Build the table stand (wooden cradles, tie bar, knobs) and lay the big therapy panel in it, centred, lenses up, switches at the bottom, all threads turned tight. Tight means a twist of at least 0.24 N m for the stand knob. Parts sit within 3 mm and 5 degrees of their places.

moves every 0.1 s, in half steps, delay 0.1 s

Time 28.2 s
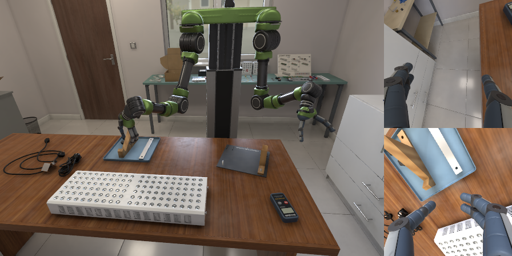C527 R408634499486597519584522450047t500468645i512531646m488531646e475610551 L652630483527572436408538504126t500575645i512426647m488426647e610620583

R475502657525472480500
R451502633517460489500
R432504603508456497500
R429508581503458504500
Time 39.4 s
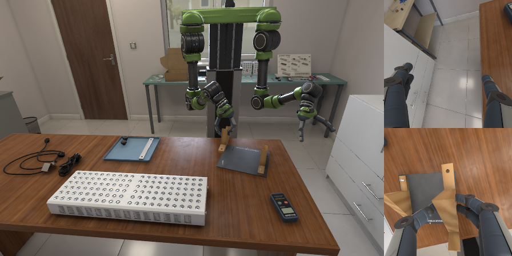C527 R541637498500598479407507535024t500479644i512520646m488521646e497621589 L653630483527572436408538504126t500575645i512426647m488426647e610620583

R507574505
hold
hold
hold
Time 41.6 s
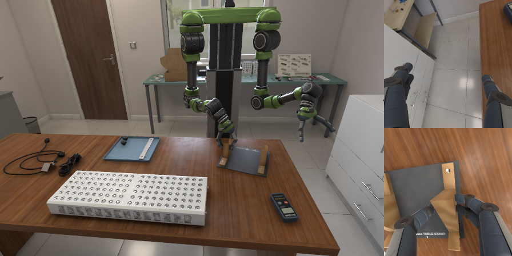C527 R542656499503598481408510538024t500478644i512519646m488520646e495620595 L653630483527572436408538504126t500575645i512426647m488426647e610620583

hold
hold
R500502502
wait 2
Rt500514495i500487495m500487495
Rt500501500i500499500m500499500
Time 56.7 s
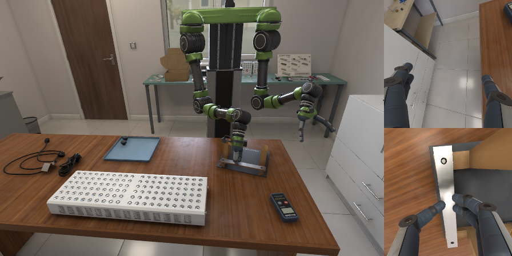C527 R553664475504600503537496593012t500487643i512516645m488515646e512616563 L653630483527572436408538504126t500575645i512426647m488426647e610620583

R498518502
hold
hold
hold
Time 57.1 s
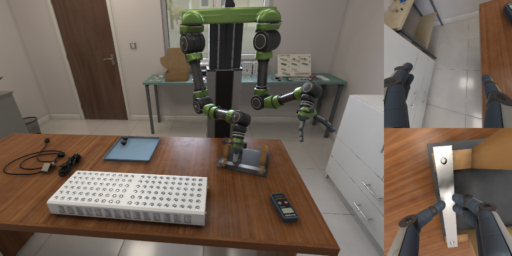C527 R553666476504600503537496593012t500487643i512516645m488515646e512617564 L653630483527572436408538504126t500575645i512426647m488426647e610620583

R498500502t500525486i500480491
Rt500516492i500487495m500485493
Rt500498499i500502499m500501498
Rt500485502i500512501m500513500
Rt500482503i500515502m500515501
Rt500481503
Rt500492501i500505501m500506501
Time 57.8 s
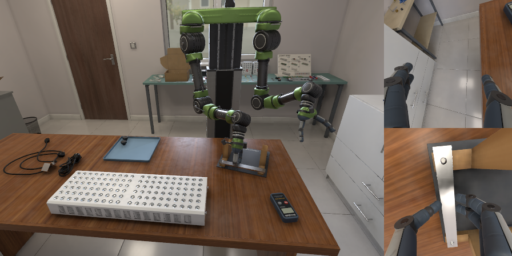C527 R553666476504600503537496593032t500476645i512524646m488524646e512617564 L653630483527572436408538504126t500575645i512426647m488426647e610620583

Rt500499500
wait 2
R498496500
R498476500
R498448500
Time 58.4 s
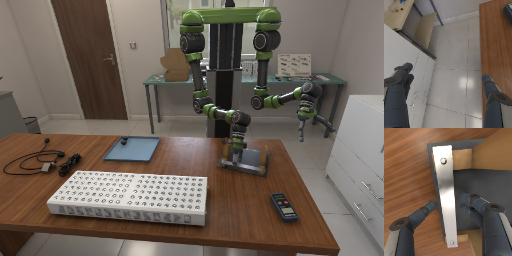C527 R553666476504600503537496593044t500469646i512529647m488530647e512617564 L653630483527572436408538504126t500575645i512426647m488426647e610620583

R498412502
R495382505500502500500
R477362511500506500500
R455356521500510500500
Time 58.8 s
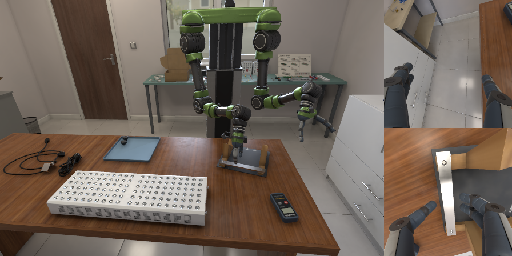C527 R553653476504600503538496593044t500469646i512529647m488530647e513616562 L653630483527572436408538504126t500575645i512426647m488426647e610620583

R416376535500516502500
R384406547502524502500
R359442559502530502500
R344470565500536502500
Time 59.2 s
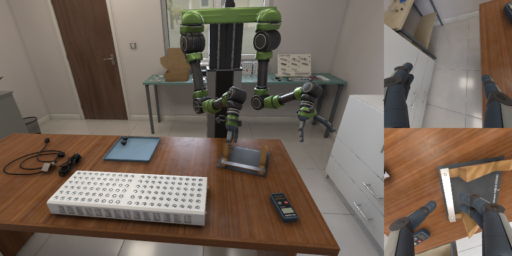C527 R543635479504600502544496590044t500469646i512529647m488530647e511616562 L653630483527572436408538504126t500575645i512426647m488426647e610620583

R338490568500540502500
R334498571500542502500
R334500571500542502500
R334500571501542504500
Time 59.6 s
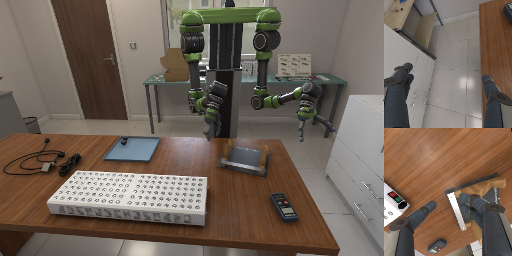C527 R515631491504600501564496577044t500469646i512529647m488530647e501620576 L653630483527572436408538504126t500575645i512426647m488426647e610620583

R334500569501542504500
R334502569501542504500
R332502569501542504500
R333502571501542504500
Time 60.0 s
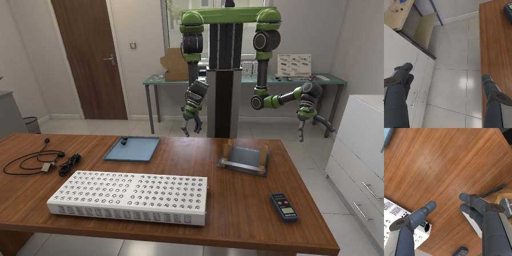C527 R492631500504600500578497563044t500469646i512529647m488530647e498620583 L653630483527572436408538504126t500575645i512426647m488426647e610620583

R333500571501542504500
R334502571501542504500
R334502569501542504500
R332502569501542504500
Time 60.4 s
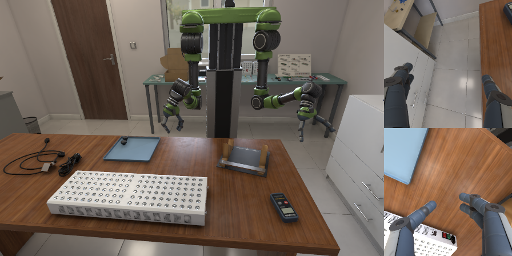C527 R466631510503600499590497544044t500469646i512529647m488530647e498621589 L653630483527572436408538504126t500575645i512426647m488426647e610620583

R332502569503542504500
R333500571503542504500
R333500571503540504500
R333500571501540504500
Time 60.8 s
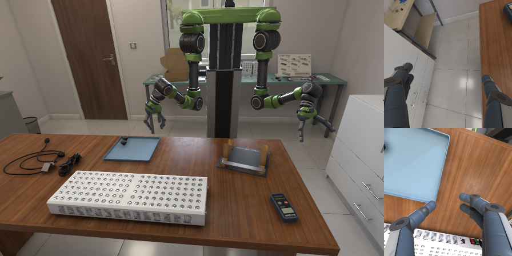C527 R440631520502600500597498522044t500469646i512529647m488530647e497621585 L653630483527572436408538504126t500575645i512426647m488426647e610620583

R333500571501542504500
R333502571501542504500
R336504568503540504500
R342512566502536502500
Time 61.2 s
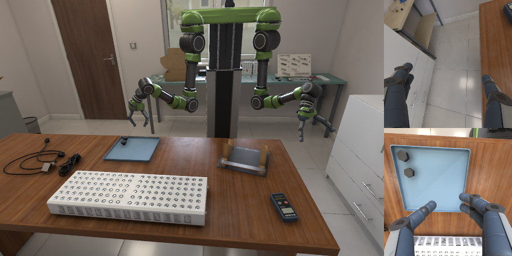C527 R414631531501600499600499500044t500469646i512529647m488530647e487620578 L653630483527572436408538504126t500575645i512426647m488426647e610620583

R353534562502532502500
R369560556500526502500
R401590543500518502500
R436608530
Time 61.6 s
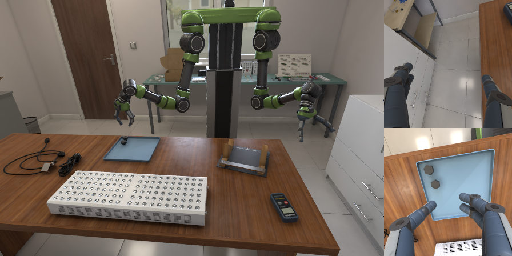C527 R388637541501600500598499481044t500469646i512529647m488530647e473616574 L652630483527572436408538504126t500575645i512426647m488426647e610620583

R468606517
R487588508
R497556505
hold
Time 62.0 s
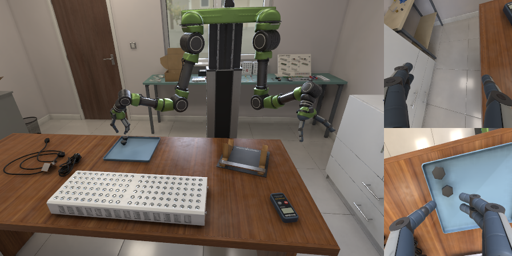C527 R382651543501600500598499478044t500469646i512529647m488530647e473617575 L652630483527572436408538504126t500575645i512426647m488426647e610620583

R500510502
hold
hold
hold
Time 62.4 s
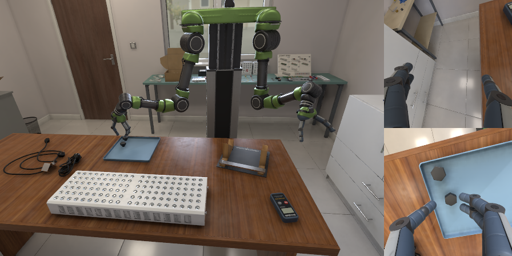C527 R381655543501600500598500478044t500469646i512529647m488530647e474617576 L652630483527572436408538504126t500575645i512426647m488426647e610620583

hold
R504484497500516502500t500497500i500503500m500503500
R507472495500532502500t500489500i500512500m500511500
R510470488500554502500t500482500i500518500m500518500
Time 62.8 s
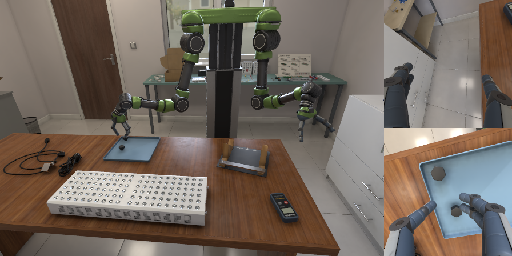C527 R382654543500600500597500475047t500467646i512531647m488531647e474617575 L652630483527572436408538504126t500575645i512426647m488426647e610620583

R512480486500568500500
R512492484500580500500
R512498486500584500500
R510500488500586500500
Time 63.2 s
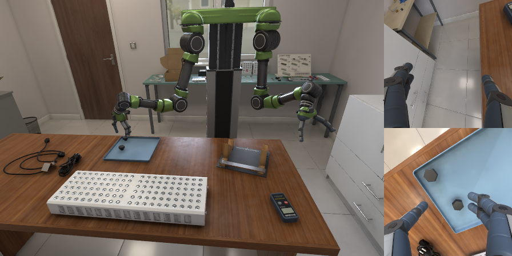C527 R383651541500600500584500446078t500452646i512546647m488547647e471616572 L652630483527572436408538504126t500575645i512426647m488426647e610620583

R509500491500588500500
R509502491500588500500
R510504488500588500500
R508508489500576500500
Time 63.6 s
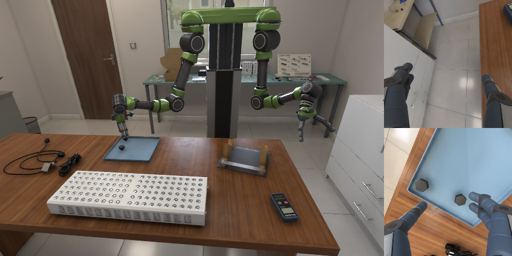C527 R385652539499600500545500411080t500451646i512547647m488548647e465612567 L652630483527572436408538504126t500575645i512426647m488426647e610620583

R507506493500552500500
hold
hold
hold
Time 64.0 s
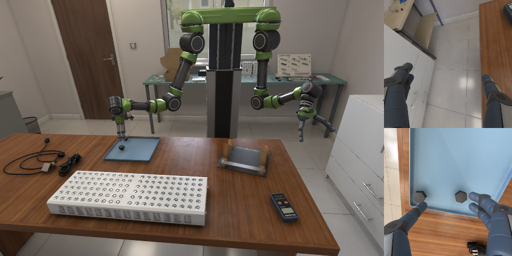C527 R386653538499600500518500402080t500451646i512547647m488548647e462611565 L652630483527572436408538504126t500575645i512426647m488426647e610620583

hold
R493484493498496502500t500504500i500497500m500497500
R487472484498492502500t500512500i500489500m500489500
R485476466500488502500t500512500i500489500m500489500
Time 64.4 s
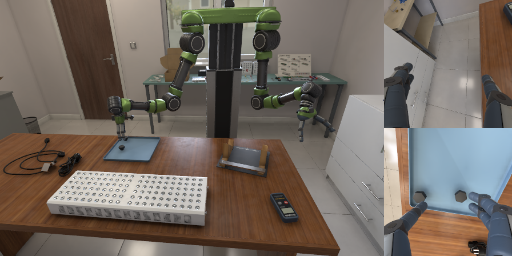C527 R385651537499600499519500402072t500455646i512544647m488545647e461610564 L652630483527572436408538504126t500575645i512426647m488426647e610620583

R489494453502486498500t500512500i500489500m500489500
R493518453501488496500t500503500i500498500m500498500
R494532460500490498500t500509499i500493499m500493499
R497528476t500503500i500496500m500496500
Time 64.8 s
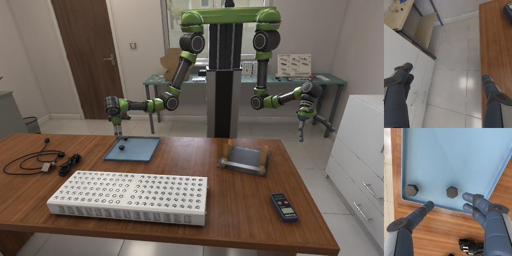C527 R383652530500600500525500403054t500464646i512536647m488536647e459608561 L652630483527572436408538504126t500575645i512426647m488426647e610620583

Rt500504500i500495500m500495500
R500504498t500507499i500494499m500494499
Rt500519495i500486497m500486497
Rt500499500i500499500m500499500
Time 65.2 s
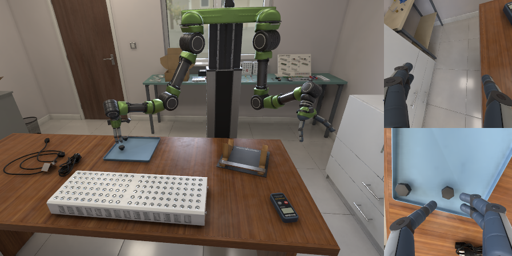C527 R383655528500600500527500404034t500476644i512526646m488527646e458607560 L652630483527572436408538504126t500575645i512426647m488426647e610620583

hold
hold
R502516502500498500500t500496501
R503532504
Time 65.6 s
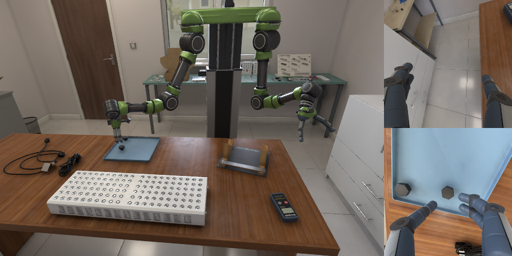C527 R383655528500600500527500404042t500470645i512528646m488529646e458607560 L652630483527572436408538504126t500575645i512426647m488426647e610620583

R503548504500496498500i500501500
R500550502500496498500
R500546502500496500500
R500540502
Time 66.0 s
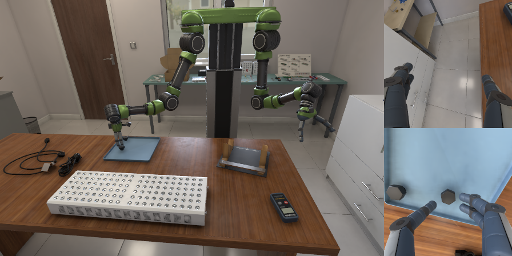C527 R383662528501600500529500404043t500469645i512529647m488529647e459608560 L652630483527572436408538504126t500575645i512426647m488426647e610620583

R502534502
R502528502
R502518502
hold
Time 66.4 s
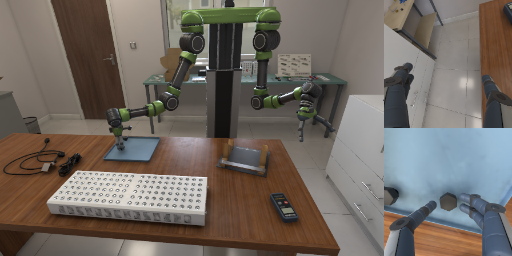C527 R383668528500600500529500404043t500469645i512529647m488529647e459608560 L652630483527572436408538504126t500575645i512426647m488426647e610620583

R502502502
hold
hold
Rt500505500i500495500m500495500
hold
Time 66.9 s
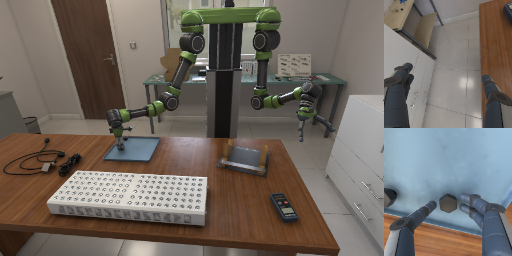C527 R383668528500600500529500404043t500470645i512529647m488529647e459608560 L652630483527572436408538504126t500575645i512426647m488426647e610620583

Rt500505500i500495500m500495500
Rt500505500i500495500m500495500
Rt500505500i500495500m500495500
Rt500505500i500495500m500495500
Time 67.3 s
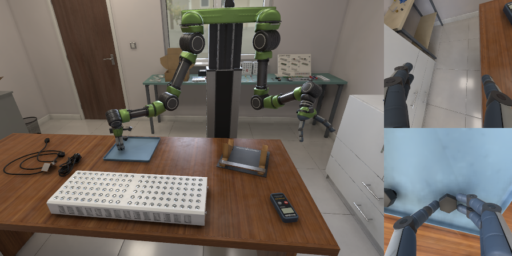C527 R383668528500600500529500404030t500476646i512523647m488523647e459608560 L652630483527572436408538504126t500575645i512426647m488426647e610620583

Rt500501500i500499500m500499500
Rt500505498i500497499m500497499
Rt500508497i500495498m500495498
Rt500509497i500493498m500494498
Ri500492498m500493498
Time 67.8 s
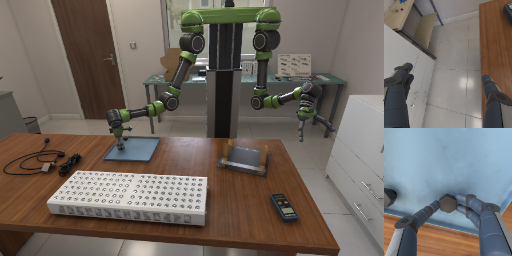C527 R383668528500600500529500404027t500478645i512522647m488522647e459608560 L652630483527572436408538504126t500575645i512426647m488426647e610620583

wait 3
R500492502
R500482502
R500470502
R500458500
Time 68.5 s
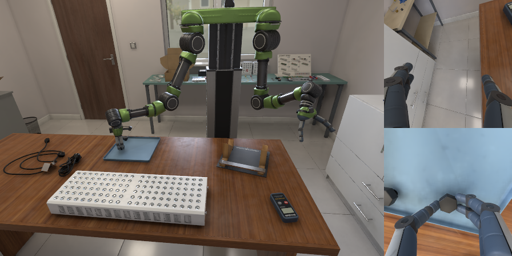C527 R383667528500600500529500404027t500478645i512522647m488522647e459608560 L652630483527572436408538504126t500575645i512426647m488426647e610620583

R495438495499496504500
R486414484494490513500
R492398461489486524500
R515392435485484535500
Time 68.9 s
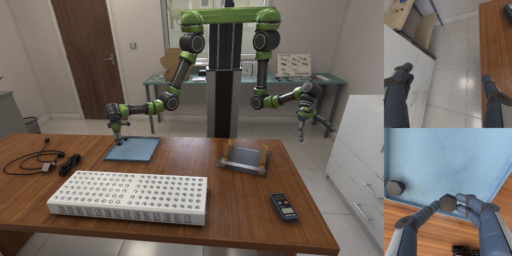C527 R381655526495600497533499406027t500478645i512522647m488522647e460608560 L652630483527572436408538504126t500575645i512426647m488426647e610620583

R549408408478488540500
R581436387469494539500
R601462374461502534500
R612480368455508525500
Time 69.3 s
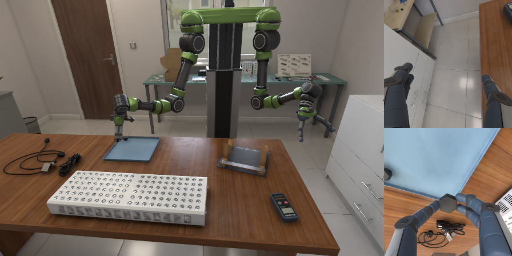C527 R388644511477596485538495408027t500478645i512522647m488522647e467611560 L652630483527572436408538504126t500575645i512426647m488426647e610620583

R618486368450512515500
R620490369444516506500
R625490373441518497500
R629492376440522489500
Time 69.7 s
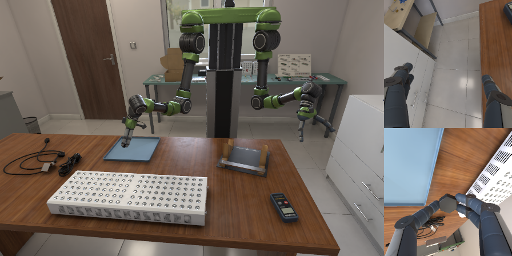C527 R406641490466586462533473409027t500478645i512522647m488522647e478615561 L652630483527572436408538504126t500575645i512426647m488426647e610620583

R634490381440526478500
R641492388441532468500
R647492398443536456500
R652494409448538447500
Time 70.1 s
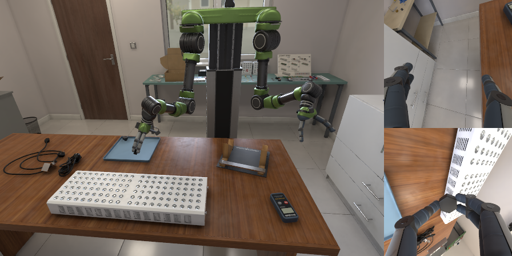C527 R428640470467574441515443420027t500478645i512522647m488522647e485616562 L652630483527572436408538504126t500575645i512426647m488426647e610620583

R658496420457540440500
R664498434464542433500
R668500447475544429500
R672500461485544425500
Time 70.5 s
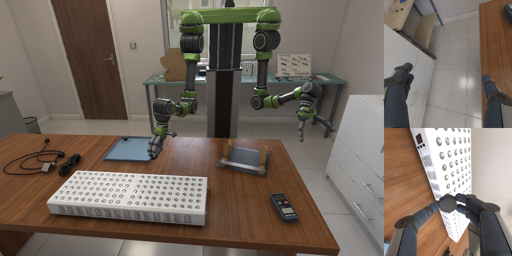C527 R453639457475568431478426436027t500478645i512522647m488522647e489617562 L652630483527572436408538504126t500575645i512426647m488426647e610620583

R676502474497540426500
R680502486507536426500
R680504500516532431500
R679504510525530436500
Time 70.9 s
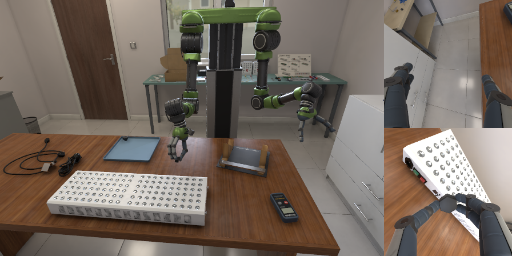C527 R485640453489575435434446448027t500478645i512522647m488522647e493617561 L653630483527572436408538504126t500575645i512426647m488426647e610620583

R679506520532526443500
R678506529537520452500
R677506537543516459500
R678506541546512469500
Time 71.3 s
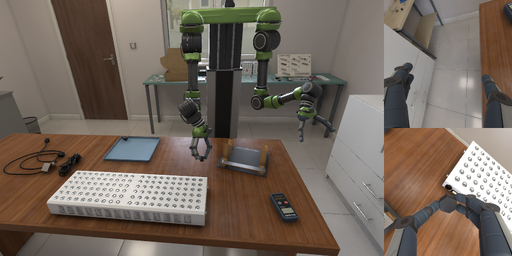C527 R510641457502586448417472451027t500478645i512522647m488522647e496616559 L653630483527572436408538504126t500575645i512426647m488426647e610620583

R676506545549510479500
R677508547551508489500
R675508549552506498500
R675510549554506508500
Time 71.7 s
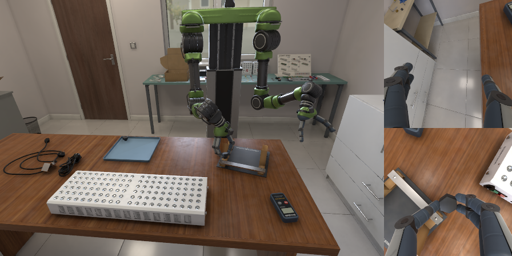C527 R542643465509597476412496452027t500478645i512522647m488522647e505613551 L653630483527572436408538504126t500575645i512426647m488426647e610620583

R670510540546508513500
R661510523536510513500
R646518503524512511500
R629532485513514504500
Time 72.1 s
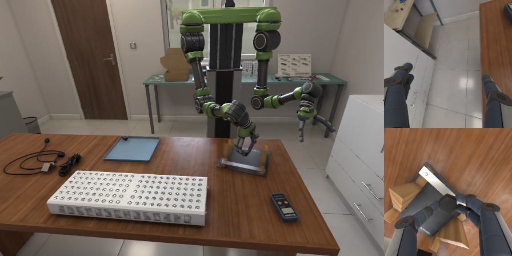C527 R565645470502600496411500455027t500478645i512522647m488522647e514609544 L653630483527572436408538504126t500575645i512426647m488426647e610620583

R600548481504512501500
R562560485
R529554492
R508536497
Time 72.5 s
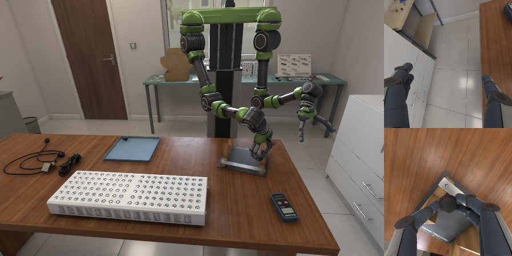C527 R581653467500600500408500461027t500478645i512522647m488522647e524602537 L653630483527572436408538504126t500575645i512426647m488426647e610620583

hold
hold
hold
hold
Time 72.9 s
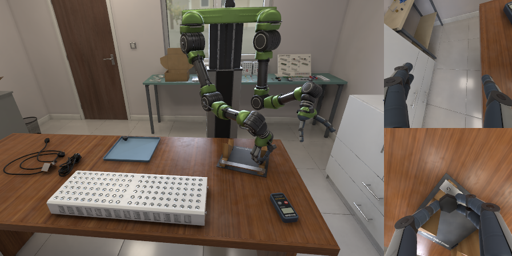C527 R581656468500600500408500461027t500478645i512522647m488522647e524602537 L653630483527572436408538504126t500575645i512426647m488426647e610620583

hold
hold
R496500503
R494500503
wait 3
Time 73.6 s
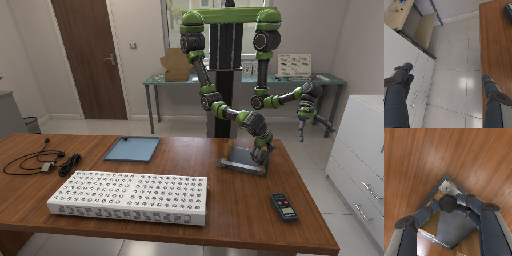C527 R581656468500600500408500461027t500478645i512522647m488522647e524602537 L653630483527572436408538504126t500575645i512426647m488426647e610620583

hold
R501504496500500502500
R503512490501500504500
R506518483503500506500
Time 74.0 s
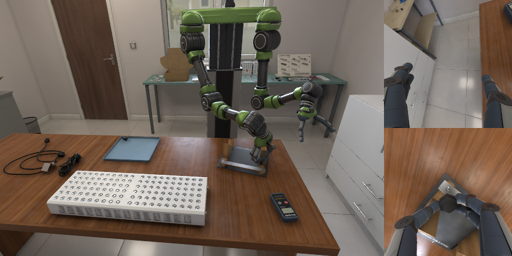C527 R581656467500600500408500461027t500478645i512522647m488522647e524602537 L653630483527572436408538504126t500575645i512426647m488426647e610620583

R505518481
R504516485
R501512494t500505499
R500510498t500504499i500493497m500494498
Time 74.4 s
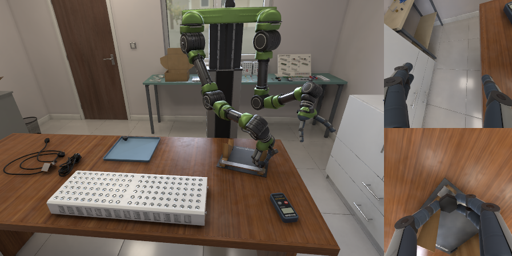C527 R582660464497600501408498461027t500478645i512522647m488522647e526598533 L653630483527572436408538504126t500575645i512426647m488426647e610620583

R498508502i500494498
R498508502m500495499
R498508502498502500500t500506499m500496499
R498506502500514500500
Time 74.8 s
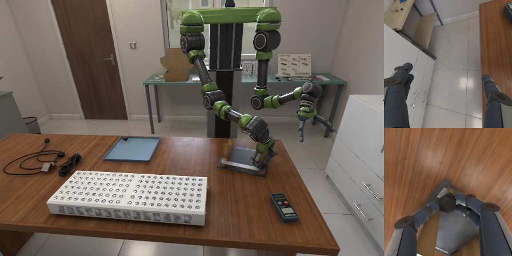C527 R582661464497600501408498461027t500477645i512521646m488520646e526598533 L653630483527572436408538504126t500575645i512426647m488426647e610620583

R498502502500528500500
R498500500500540500500t500507498
R498500500500546500500t500506498
R498500500500548500500
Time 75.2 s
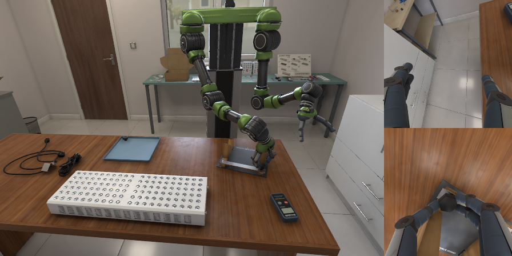C527 R582662464497600502403498475026t500477645i512521646m488520646e526600535 L653630483527572436408538504126t500575645i512426647m488426647e610620583

R498500500500550500500t500507498i500494498
R498500500500550500500t500508498i500493498m500496499
R498500500498548500500
R498498500498548500500
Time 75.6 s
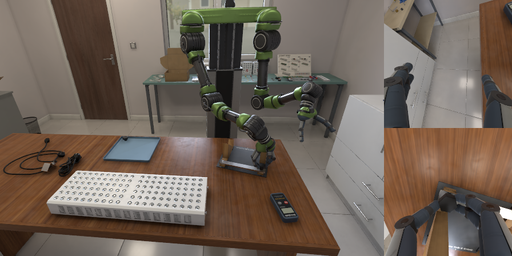C527 R582662464498600503400498505026t500477645i512521646m488520646e524603539 L653630483527572436408538504126t500575645i512426647m488426647e610620583

R498500500498548500500
R498500500500548500500
R498500500500544500500
R498498500500530500500
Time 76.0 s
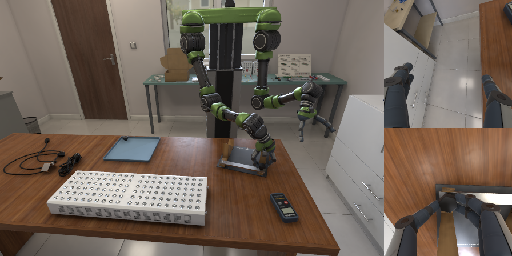C527 R582662464498600503404498527026t500478645i512521646m488520646e523605542 L653630483527572436408538504126t500575645i512426647m488426647e610620583

hold
hold
hold
hold
